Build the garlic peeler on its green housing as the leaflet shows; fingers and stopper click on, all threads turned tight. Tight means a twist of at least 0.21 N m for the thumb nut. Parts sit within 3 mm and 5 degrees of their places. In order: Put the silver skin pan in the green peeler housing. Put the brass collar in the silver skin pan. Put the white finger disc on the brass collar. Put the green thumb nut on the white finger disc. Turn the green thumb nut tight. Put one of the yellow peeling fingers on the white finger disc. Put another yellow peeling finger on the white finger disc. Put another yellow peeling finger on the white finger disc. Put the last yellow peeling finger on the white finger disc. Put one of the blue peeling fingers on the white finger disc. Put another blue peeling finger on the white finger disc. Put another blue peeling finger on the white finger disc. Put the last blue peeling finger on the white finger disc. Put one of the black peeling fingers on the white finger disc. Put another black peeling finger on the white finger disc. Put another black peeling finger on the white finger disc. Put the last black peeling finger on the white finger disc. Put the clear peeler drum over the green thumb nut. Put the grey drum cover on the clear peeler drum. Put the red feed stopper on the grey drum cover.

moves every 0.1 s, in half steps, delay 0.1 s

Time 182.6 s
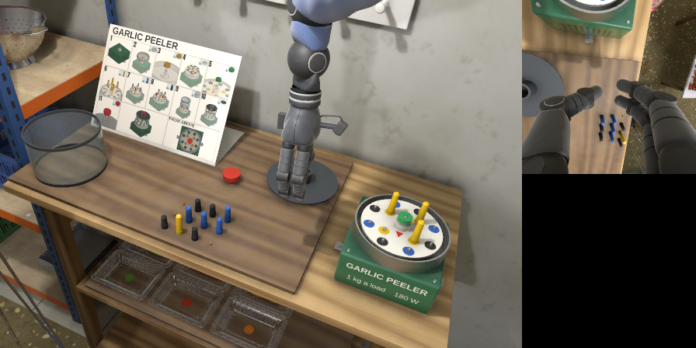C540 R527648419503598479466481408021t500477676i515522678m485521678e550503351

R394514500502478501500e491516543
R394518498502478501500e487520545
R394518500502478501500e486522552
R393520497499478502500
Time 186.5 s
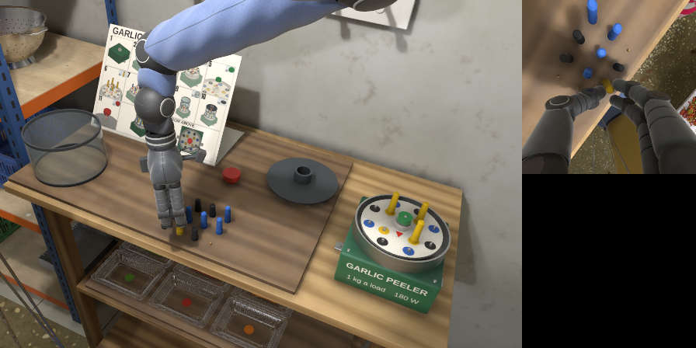C540 R465674419511598485516483403007t500483676i515515678m485511678e534530391

Rt500508497i500493498m500495498
Rt500524489i500481492m500484492
R497494501t500537478i500470485m500474485
R497482501t500537476i500466482m500475484
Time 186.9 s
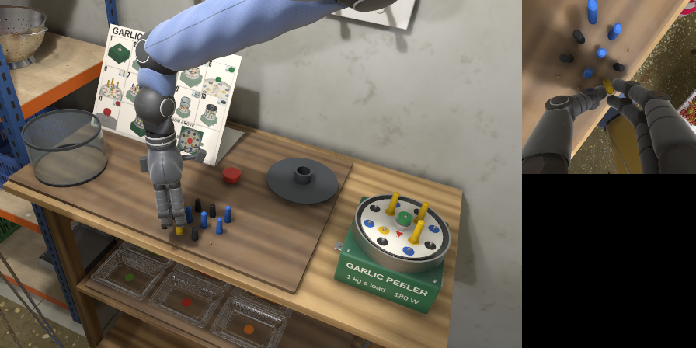C540 R465674419511598485516483403000t500487675i515513678m485504676e534530391

R500464500i500464481m500479487
R515446497
R533436493500502500500t500534478i500464480e526438464
R562442490500504500500e534438441
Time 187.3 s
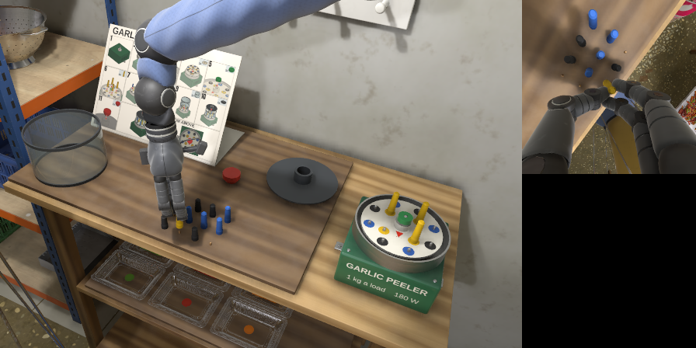C540 R467667419511598485516483403000t500490674i515514678m485498672e536525389

R584454486500504500500
R596462485500504500500
R596466485498504499500
R595466487498506499500
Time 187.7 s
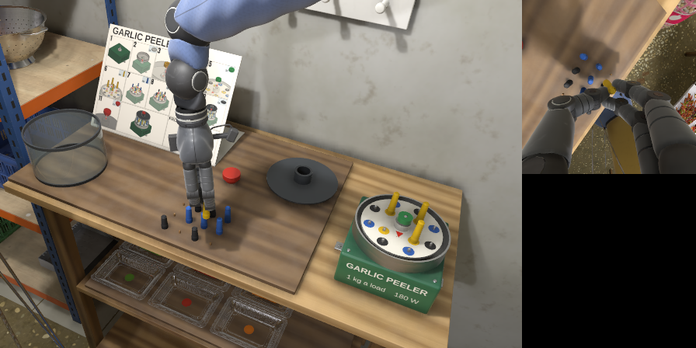C540 R484657416511598485513484402000t500490674i515514678m485497672e544513373

R592466488e524460420
R595464487501504498500e519458426
R593464486499504497500e517468425
R593464486499504497500e514474426
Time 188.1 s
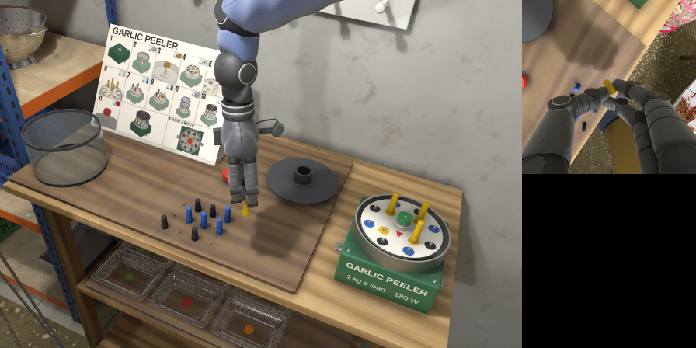C540 R505650413510598485510484402000t500490674i515514678m485497672e549504356

R594466484501504498500e511474429
R597464488501504498500e507470440
R595466487498504499500i500463479
R593466486498504499500
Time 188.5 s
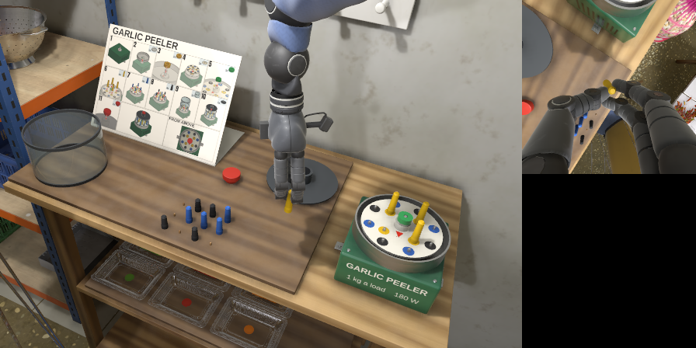C540 R526643410510598485506484401000t500490674i515514678m485497672e552497341

R595464487501506498500t500533479
R594466484
R594464484499504497500e500482466
R593466486498504499500e499482477
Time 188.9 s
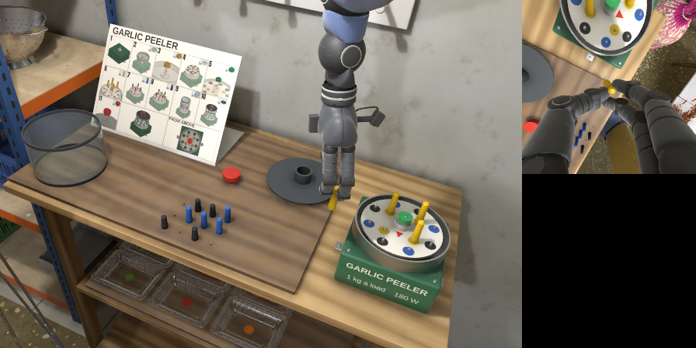C540 R548636407509598484503484401000t500490674i515514678m485497672e552493330

R590472489500504500500e500492479
R575488490501504498500e500500491
R557504492499504497500e502512501
R530516495e503518504
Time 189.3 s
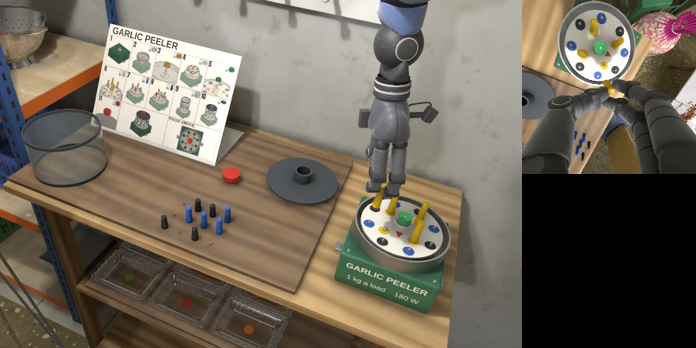C540 R567631404508598484500484401000t500490674i515514678m485497672e552490326

R506520497e503520504
R496512500e502512505
hold
hold
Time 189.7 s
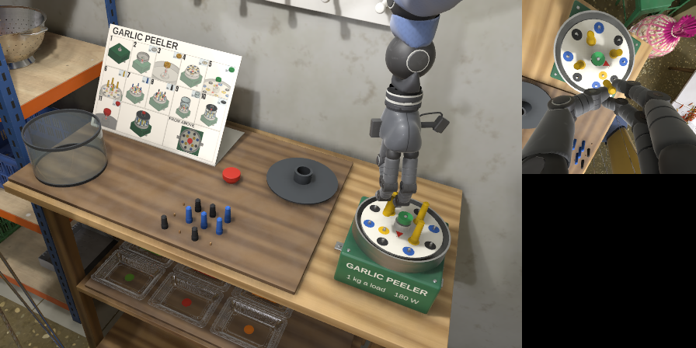C540 R572635403509598483499483401000t500490674i515514678m485497672e552493327

Ri500462478
hold
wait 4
R496494503
Rt500532480
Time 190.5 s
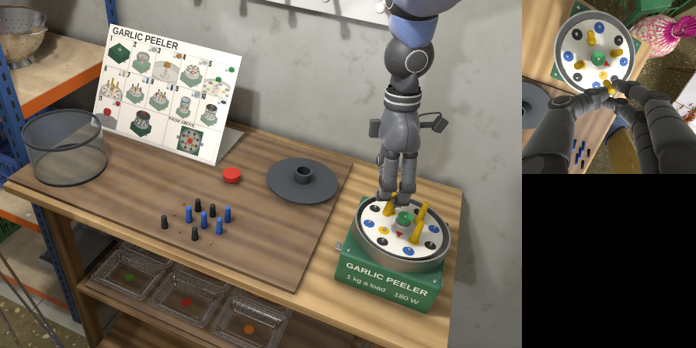C540 R571635403509598483499483401000t500490674i515514678m485497672e552493327

hold
hold
R503512504496500498500
R508528506493500496500
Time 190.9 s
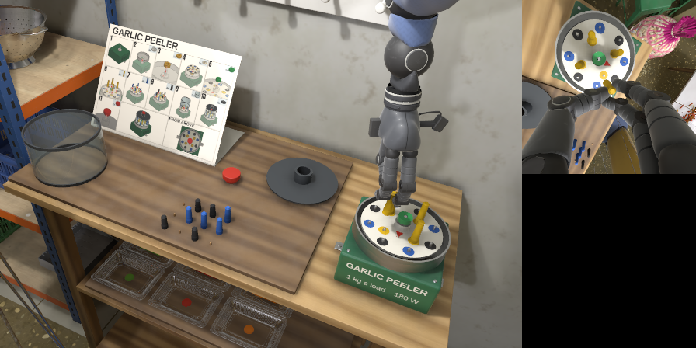C540 R572635403509598483499483401000t500490674i515514678m485497672e552492327

R506540506
R503538504e502538517
R498530499e504546502
R496518498e503536495
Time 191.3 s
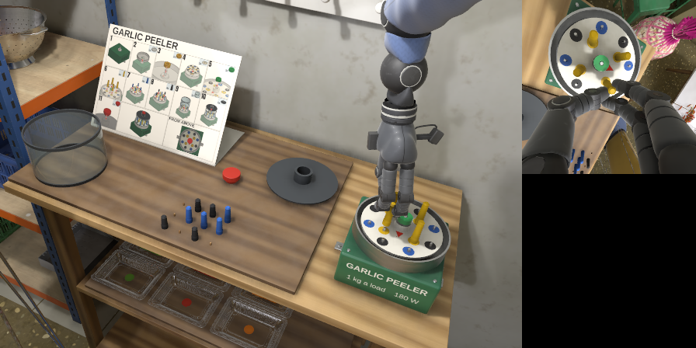C540 R573644404510597480499480402000t500490674i515514678m485497672e552498333

Ri500461477e502524496
R496498500
hold
hold
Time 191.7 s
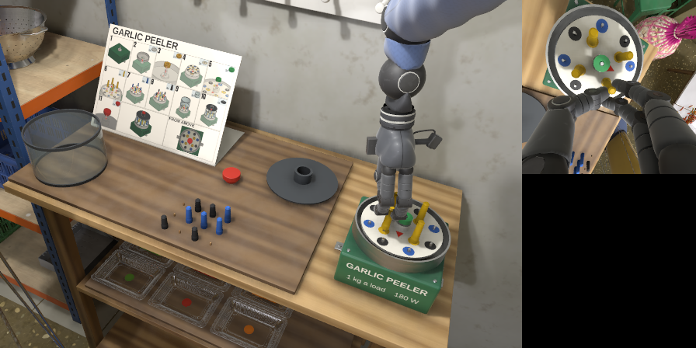C540 R573646404510597480499480402000t500490674i515514678m485497672e553502332

hold
R498512499
R499524497
R496518498
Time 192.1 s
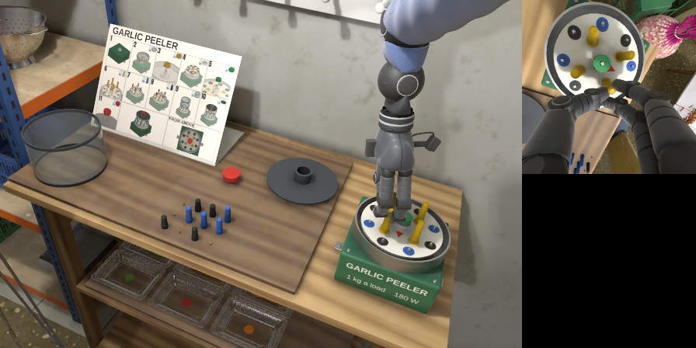C540 R573648404510597480499480402000t500490674i515514677m485497672e553503332

Rt500535477i500466482
R497514496
R499514497
hold
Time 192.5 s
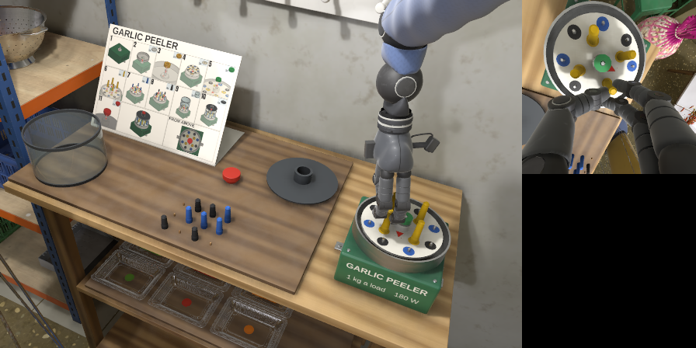C540 R573648404511597480499480402000t500491673i515515677m485498672e553504332

R497506496
R496500495
R497494496
R497490496
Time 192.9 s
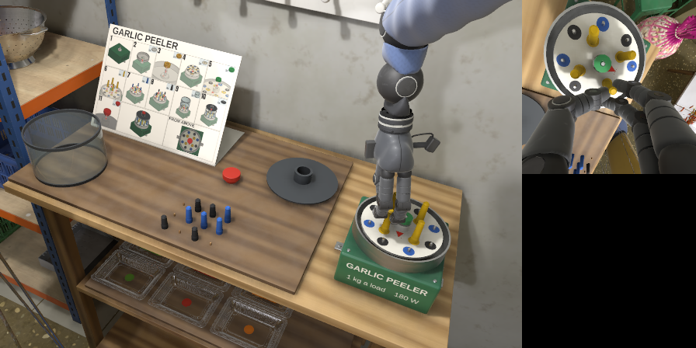C540 R573648404511597480499480402000t500491673i515515677m485497672e553504332

R496490498
hold
hold
hold
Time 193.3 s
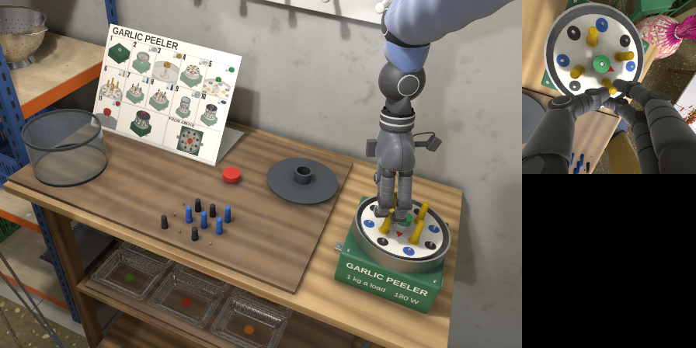C540 R573647404510597480499480402000t500491673i515515678m485497672e553503331

R496512500
R496526500
R498520499
hold
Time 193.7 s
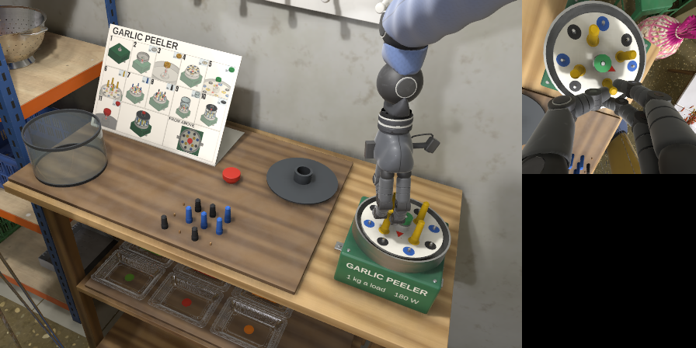C540 R573648404511597480499480402000t500492673i515515678m485498672e553504332

hold
R497510496
R496502495
R497496496
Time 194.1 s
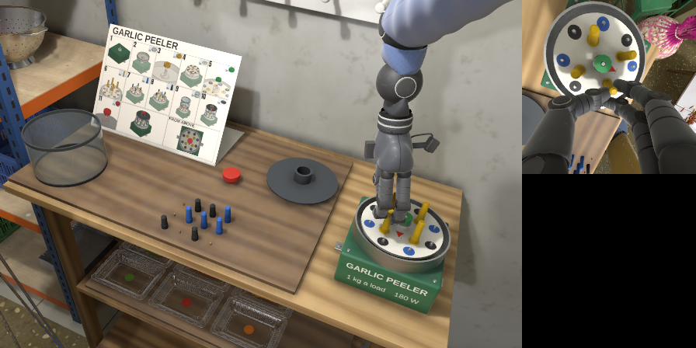C540 R573648404511597480499480402000t500492673i515515678m485498672e553504333

R497490496
hold
hold
hold
